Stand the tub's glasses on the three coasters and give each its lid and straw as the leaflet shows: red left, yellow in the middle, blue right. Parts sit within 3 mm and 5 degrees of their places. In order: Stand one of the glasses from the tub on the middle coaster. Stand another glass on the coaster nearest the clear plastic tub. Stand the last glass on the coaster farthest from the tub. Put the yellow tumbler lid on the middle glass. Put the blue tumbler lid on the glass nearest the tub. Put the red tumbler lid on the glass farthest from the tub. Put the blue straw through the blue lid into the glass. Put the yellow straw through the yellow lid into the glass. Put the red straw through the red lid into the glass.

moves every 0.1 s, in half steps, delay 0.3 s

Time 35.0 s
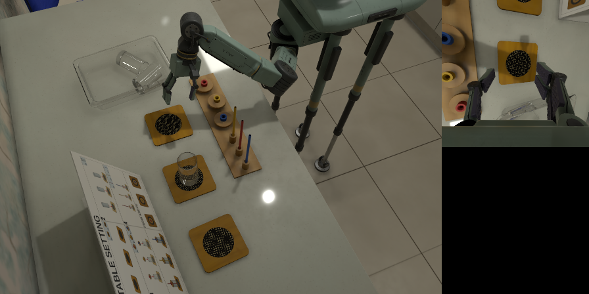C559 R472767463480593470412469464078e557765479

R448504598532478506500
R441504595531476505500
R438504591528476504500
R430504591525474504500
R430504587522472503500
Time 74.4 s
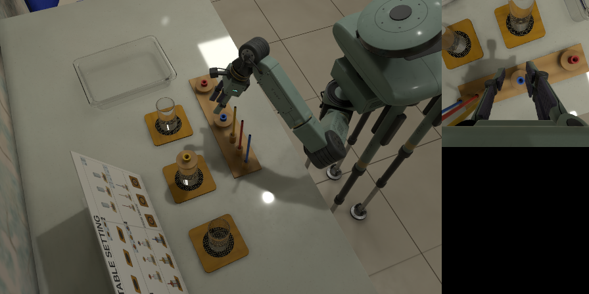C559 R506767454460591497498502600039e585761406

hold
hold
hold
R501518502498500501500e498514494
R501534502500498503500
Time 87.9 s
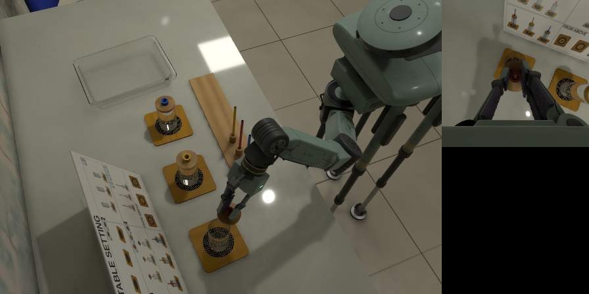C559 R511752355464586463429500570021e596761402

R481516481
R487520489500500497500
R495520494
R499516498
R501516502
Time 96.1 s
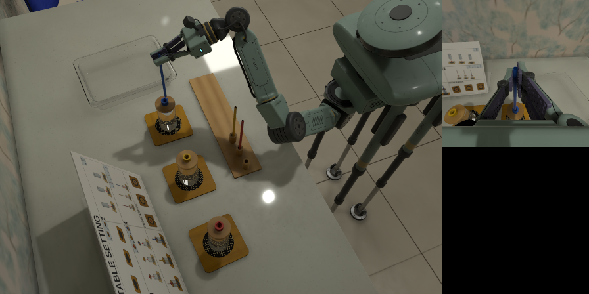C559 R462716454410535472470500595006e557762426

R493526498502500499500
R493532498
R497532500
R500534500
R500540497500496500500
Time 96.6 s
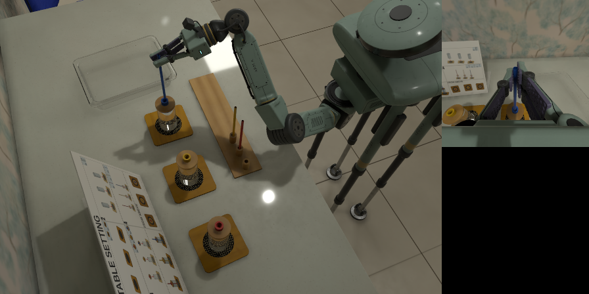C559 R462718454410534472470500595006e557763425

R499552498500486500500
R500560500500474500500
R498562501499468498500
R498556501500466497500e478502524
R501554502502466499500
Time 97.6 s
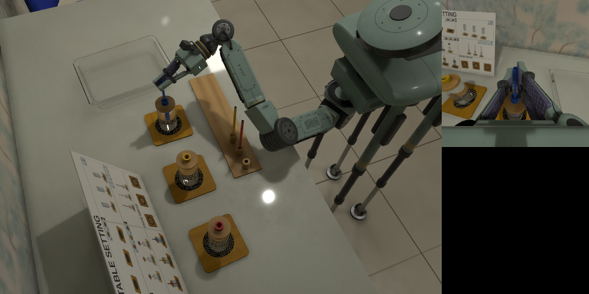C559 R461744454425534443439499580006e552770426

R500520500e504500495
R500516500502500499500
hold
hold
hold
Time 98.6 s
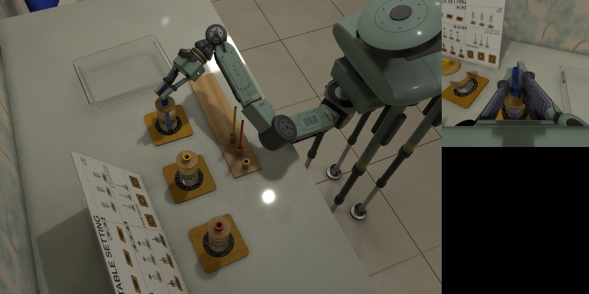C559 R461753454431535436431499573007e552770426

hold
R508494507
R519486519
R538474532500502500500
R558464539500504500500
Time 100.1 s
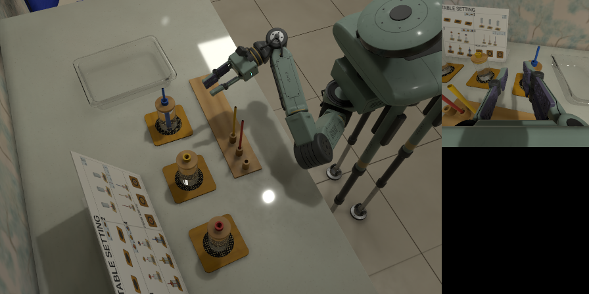C559 R503748455417530453449496586029e577766407

R572504467500494493500e595488487
R547506466500494493500e580492494
R524506472e556496496
R509504486
hold
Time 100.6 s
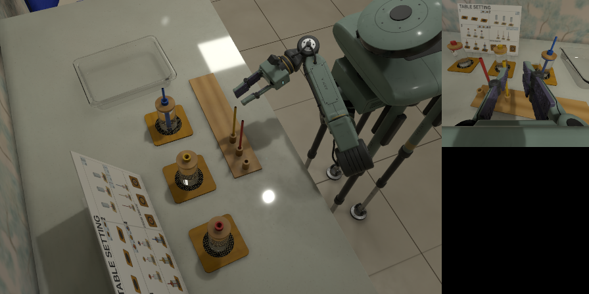C559 R525749447419533451448498585029e605762399

hold
R500500500499498498500
hold
R500500500500500500500
R491504492500504500500
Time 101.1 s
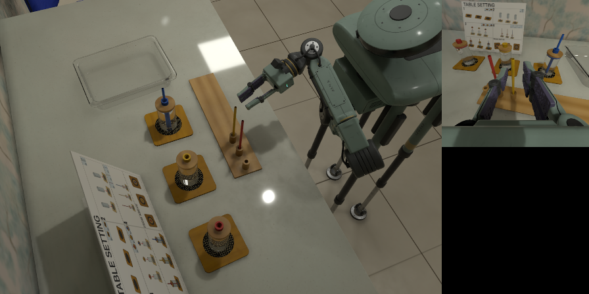C559 R527750444420534450447499585029e613762398

R479510478500510500500
R469514471502514499500
R466516470502514499500
R469514478500510500500
R474512485
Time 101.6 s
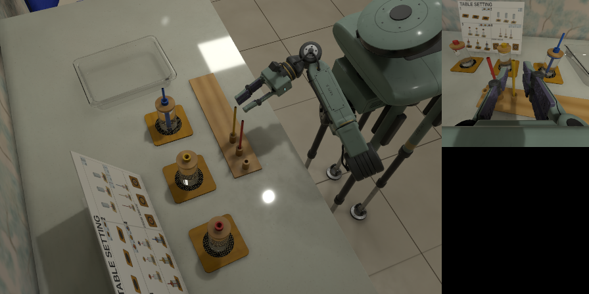C559 R524751441418534454450500587029e613765397

R481508491500502500500
hold
hold
hold
R500500500500500500471
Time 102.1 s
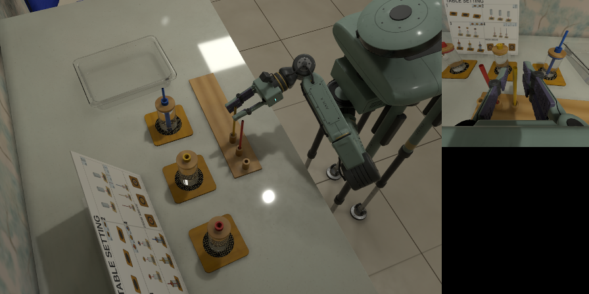C559 R517754436416535459456500590029e612773393

hold
hold
hold
hold
hold
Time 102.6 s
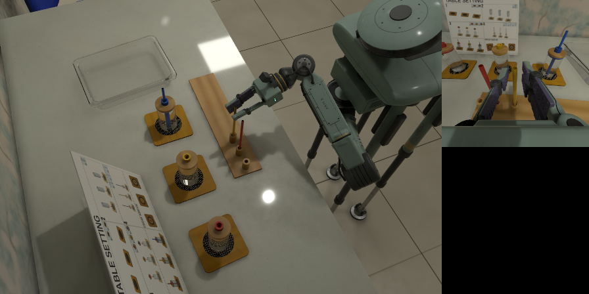C559 R517754436416535459456500590026e612773393

hold
hold
hold
hold
R500478500
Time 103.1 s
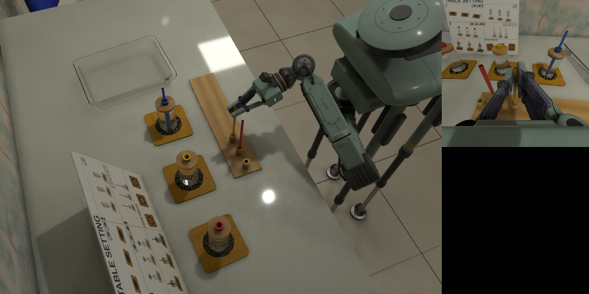C559 R517754436416535459456500590006e612773393

R500456500
R501436502
R498428497
R484426482501500504500
R467432465502500506500
R452446448504500505500
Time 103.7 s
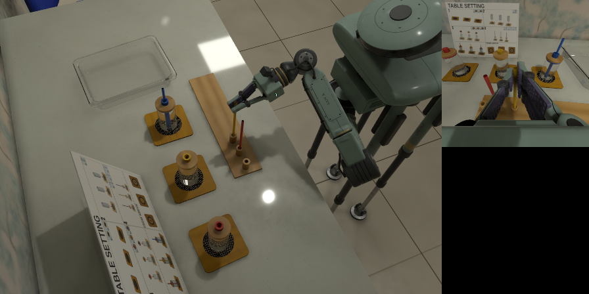C559 R518746437416535459456500590006e612769395

R441458437504498505500
R435464431504498505500
R432464431502496506500e461504504
R431462434500494503500e436508507
R432462438498492501500e432502515
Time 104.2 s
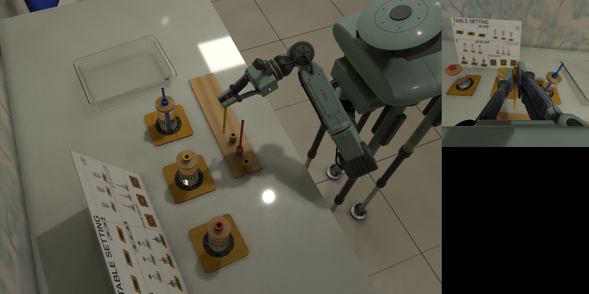C559 R508730426415534460456496590006e608764398

R435464441497490500500e432494523
R442464448494486499500e437488529
R451474457493486498500e444488529
R461484467493486498500e449494525
R479494481e469500513
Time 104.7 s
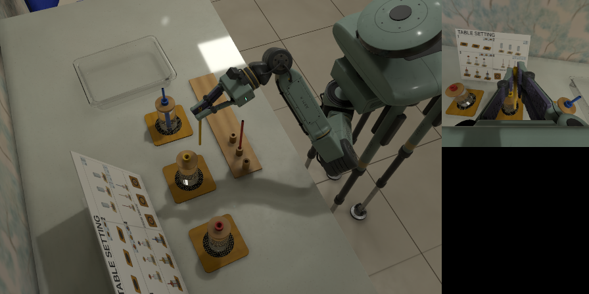C559 R490720409417534455451495587006e593764401

R492498493
hold
R500500500500500500500
R498502501
R496514501500500497500
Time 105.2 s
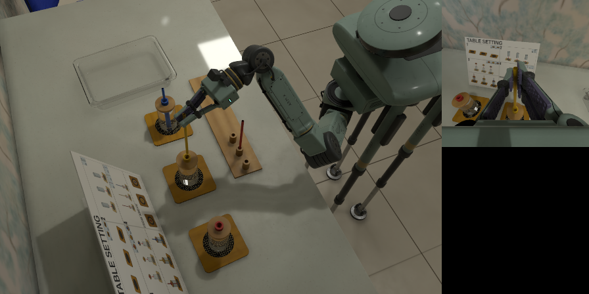C559 R482716401422534447443499582006e583762406

R492526499502500496500
R493532498
R497534500
R500538500500498500500
R500546500500496500500
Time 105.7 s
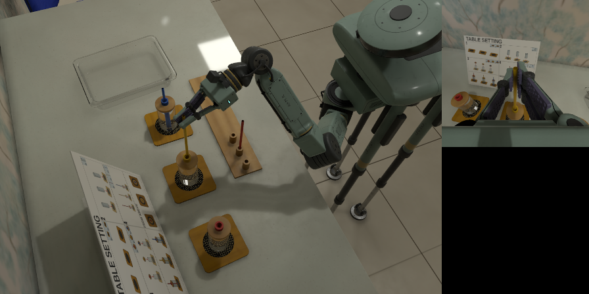C559 R481718401423535447443500582006e582763406

R500562500502488499500
R502576499502480499500
R500582500500474500500
R500578500500474500500
R500564500500480497500e484518499
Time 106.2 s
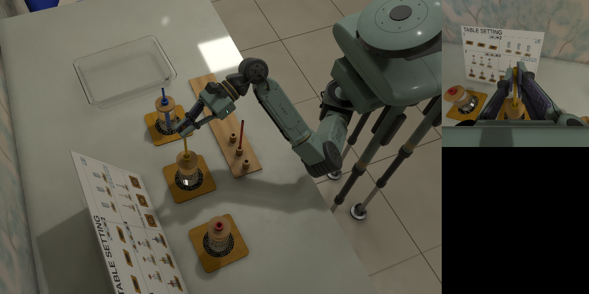C559 R481730401425535444440499580006e584770401

R500548500500486497500
R500536500502492499500
R500528500
R500520500500498500500
R500514500
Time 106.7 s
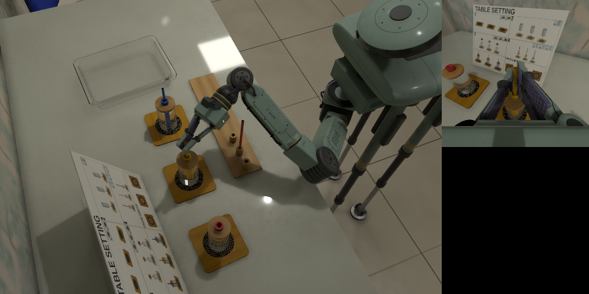C559 R481748401437536431426500567006e582775400

R498508501
R500504500
hold
hold
R500500500500500500520
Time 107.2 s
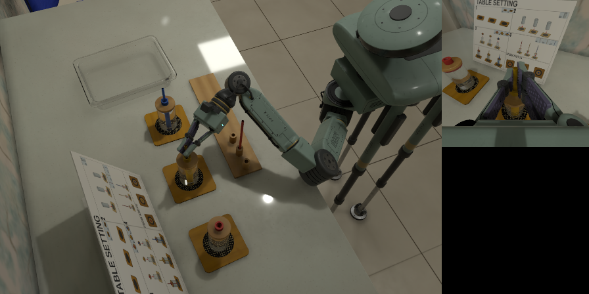C559 R481753401439536429424500565006e582777399

hold
hold
hold
hold
hold
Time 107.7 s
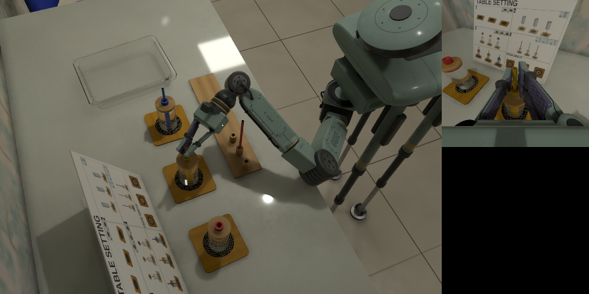C559 R481753401439536429424500565011e582777399

R502498503
R513490515
R527478530
R545464544500502500500
R560456555500504500500
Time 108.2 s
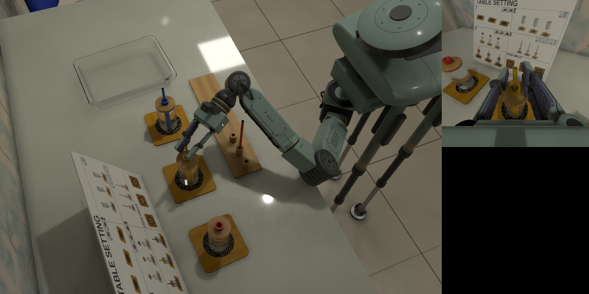C559 R481753402439536429424500565026e582777399

R576458553498508501500
R587462548498510501503e557466493
R594472543497512500500e572468489
R599482544497514500500e584472490
R601496543499514498500e594478490
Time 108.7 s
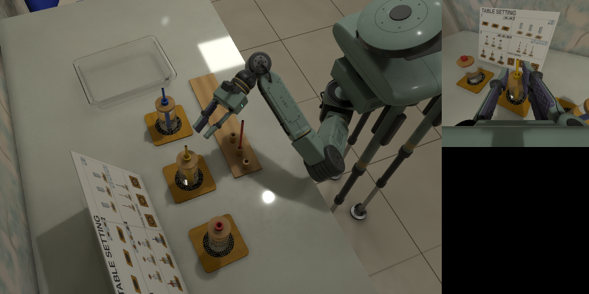C559 R496744414435534432428500569026e586772400

R600506541502514499500e596484492
R591518540502514499500e592492494
R579530536503512498500e588500495
R553538525503512498500e575508497
R527536513503510498500e544520492
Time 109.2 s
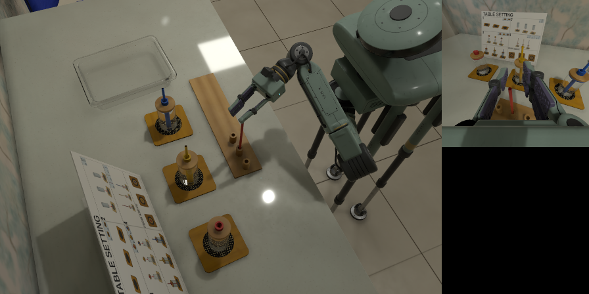C559 R520741425428533439436501577029e608765397

R510524503
R503508500502502499500
hold
R500500500
R496502498
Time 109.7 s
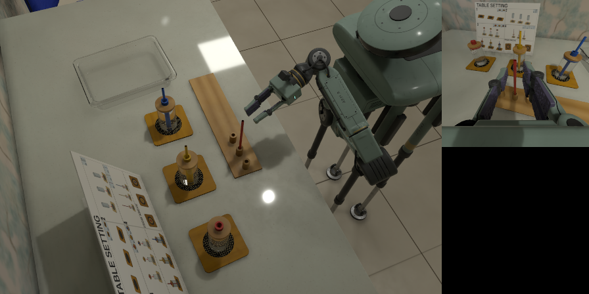C559 R532749430423534446443500582029e624768395

R483510487500506500500
R471516477500510500500
R467520472500510500500
R468516476500508500500
R471514481500506500500
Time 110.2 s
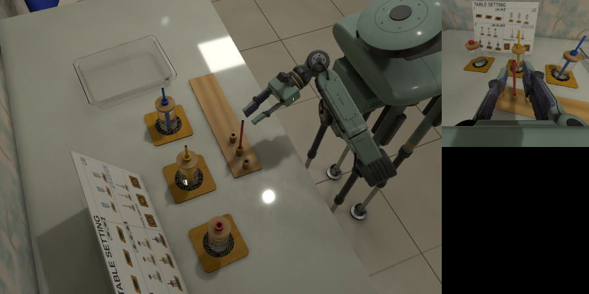C559 R530750429421535449445500584029e624770395

R478512487500504500500
R488506494
hold
hold
R500500500500500500471
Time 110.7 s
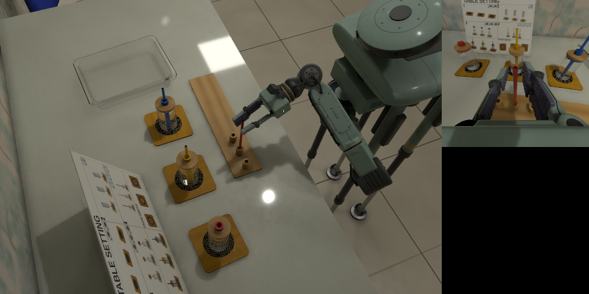C559 R523754424419535453450500587029e622777392

hold
hold
hold
hold
hold
hold
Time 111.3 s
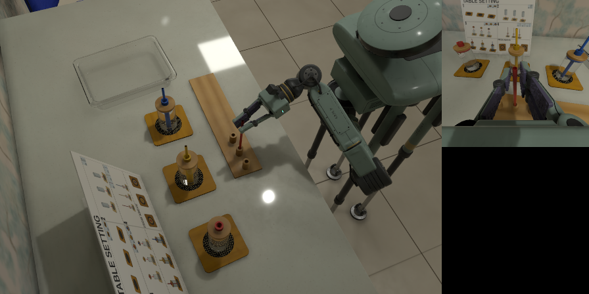C559 R522754424419535453450500587013e622777392

hold
hold
hold
R500478500
R500456500
R500436500
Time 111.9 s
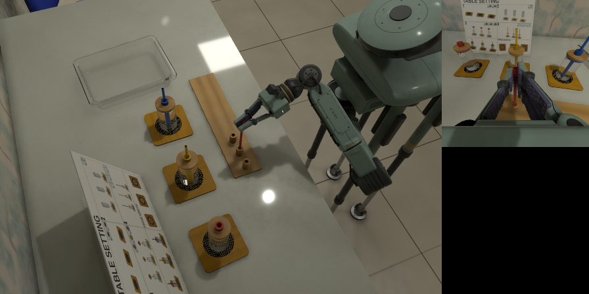C559 R522754424419535453450500587006e622777392

R499428496
R494428475
R489436448500498503500
R483454423
R478466407500498503500
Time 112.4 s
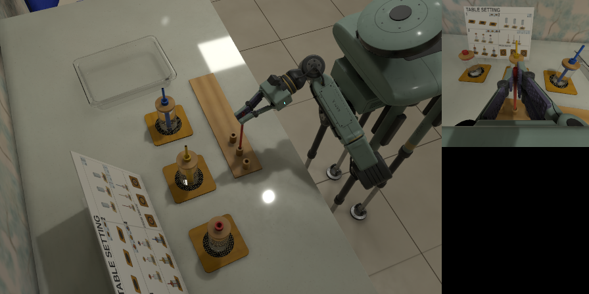C559 R522742423419535453450500587006e620771394

R477476401
R478480399500498503500
R478480399e488518491
R478478399500496503500e484512495
R475478399
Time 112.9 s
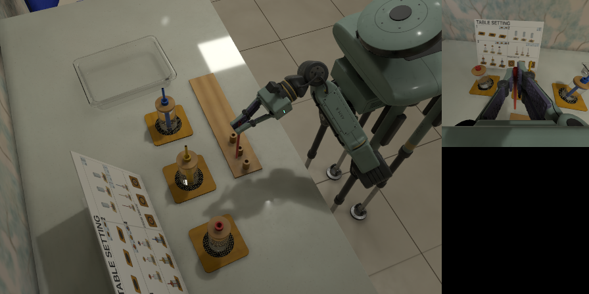C559 R518730403419535453449499586006e620771394

R475476399498496501500
R475472399500496500500
R477470401500496500500
R478470407498496501500
R479470414497494500500
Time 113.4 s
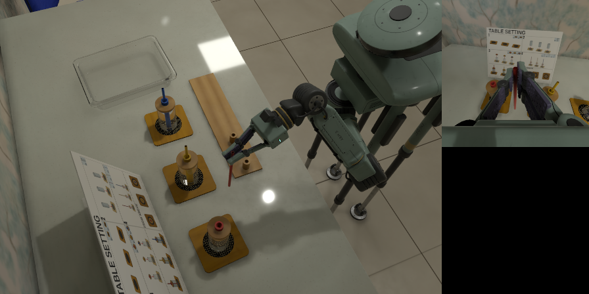C559 R512724376420534451448499585006e616773393

R481476427497494500500
R486484443498494501500
R492492466
hold
hold
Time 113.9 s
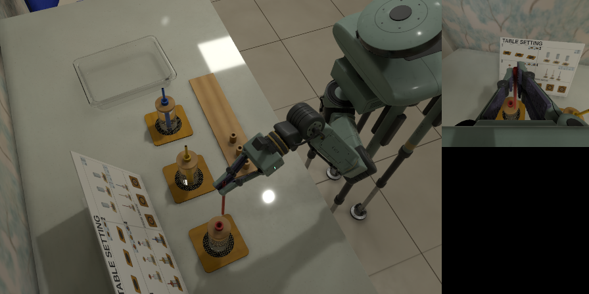C559 R506717352422535448445499583006e607767396

hold
R496514498
R493526498500500497500
R493534498
R497534500
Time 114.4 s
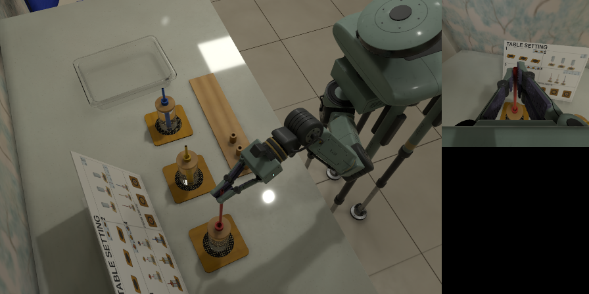C559 R505716348423535447443499582006e606766397

R500538500
R500544500
R500562500e519550479
R500576500e522562476
R500580500
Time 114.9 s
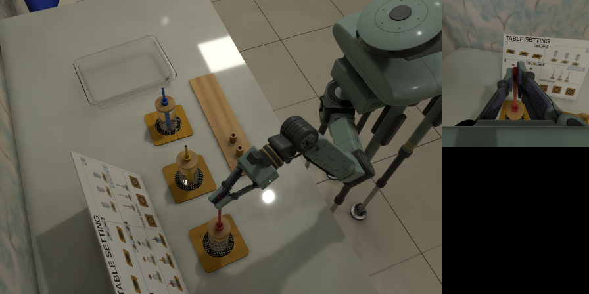C559 R504724347423535447443500582006e608771394

R500578500
R500564500
R500550500
R500536500
R500528500
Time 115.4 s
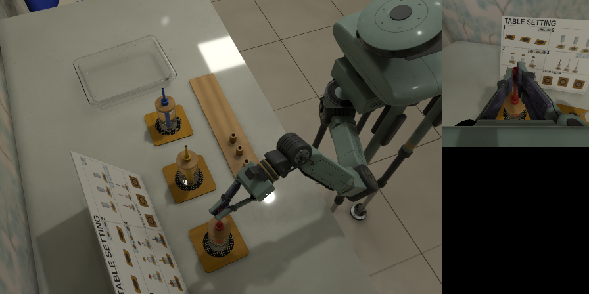C559 R504743347423535446443500582006e614786389

R500520500
R500516500
hold
hold
R500500500
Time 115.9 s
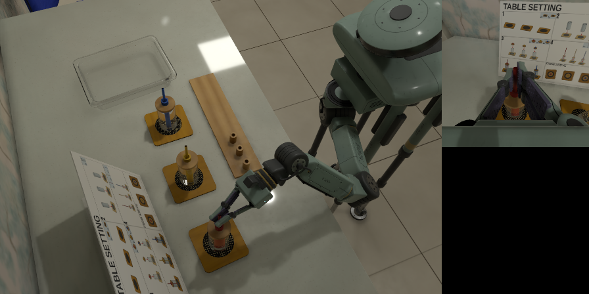C559 R504752347423535447443500582006e617793388

hold
R500500500500500500520
hold
hold
hold
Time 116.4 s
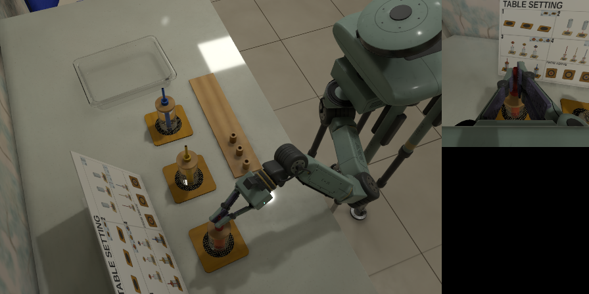C559 R504753347423536447443500582006e617793387

hold
hold
R501498502
R514492509
R531480522
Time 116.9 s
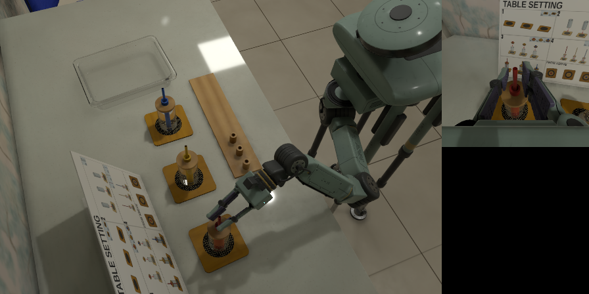C559 R504753347423536447443500582026e617793387

R551466532
R562454541500500500540
R571448542500500500540
R575444542500500500540
R573444535500500500538
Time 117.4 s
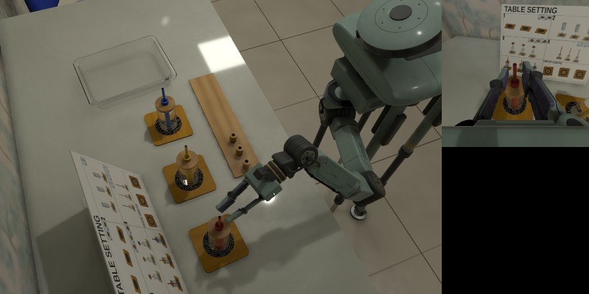C559 R512748353423535447443500582026e621792388

R565448531
R555454527
R544464522
R527480513
hold
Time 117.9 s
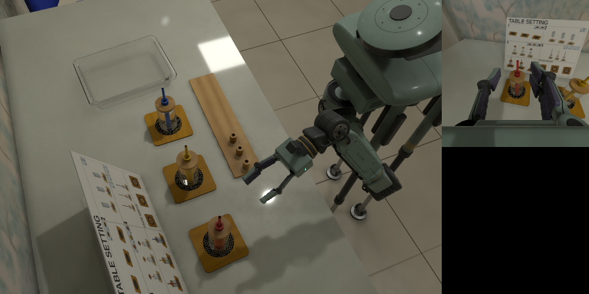C559 R530734363423535446443500582061e632785390

hold
R499500498
hold
hold
hold
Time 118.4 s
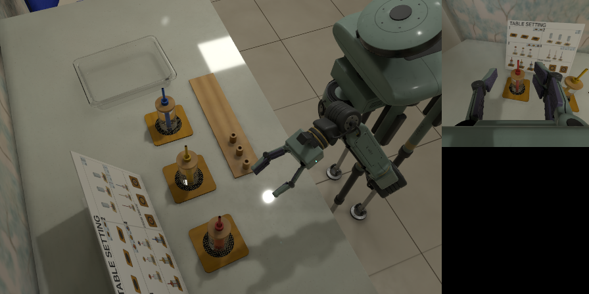C559 R535730365423535447443500582070e635782392

hold
hold
hold
hold
hold
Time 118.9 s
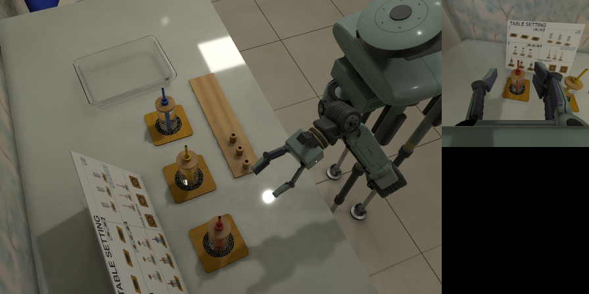C559 R535730365423535447443500582070e635782392

hold
hold
hold
hold
hold
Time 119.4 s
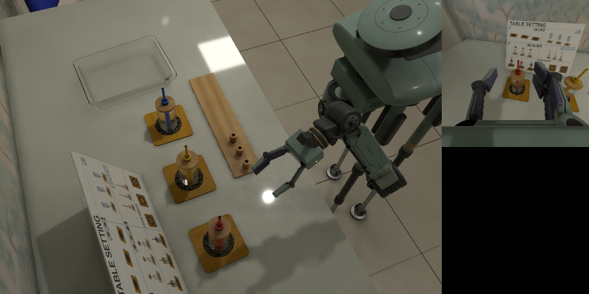C559 R535730365423535447443500582070e635782392

done
